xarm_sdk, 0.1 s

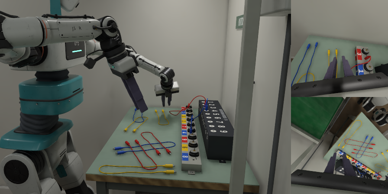R 438 -236 1031, 37 20 -91, -48 88 0, 26. L 487 506 854, -3 66 -75, 96 23 16, 22. Base. Camera 551 -1053 1251, -12 97 -22, 99 12 1
right.set_servo_cartesian([438.1, -236.0, 1031.1, -179.9, 25.2, -151.0])
right.set_gripper_position(175)
left.set_servo_cartesian([486.5, 506.0, 854.1, 168.2, -39.7, 110.9])
left.set_gripper_position(144)
base.move(0.0, 0.0, 0.0)

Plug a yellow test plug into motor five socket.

right.set_servo_cartesian([438.1, -235.9, 1031.2, -179.9, 25.1, -151.0])
left.set_servo_cartesian([479.4, 518.6, 839.9, 176.1, -43.6, 103.4])
base.move(0.0, -0.1, 0.0)
